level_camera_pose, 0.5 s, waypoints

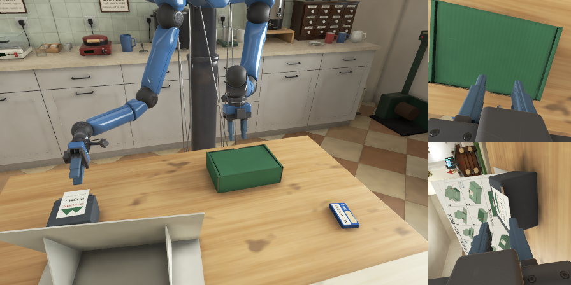R -446 579 709, 23 27 -93, -6 96 26, 28. L 96 519 897, 6 98 -20, -96 0 -28, 40. Base. Camera 683, 1 52 85, 100 -2 0
R388645427523527407494596526028 L524630474506598480404500472040 B500500500

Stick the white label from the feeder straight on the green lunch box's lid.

R391651419524512404497599512028 L524630474506598480404500472041 B499500500
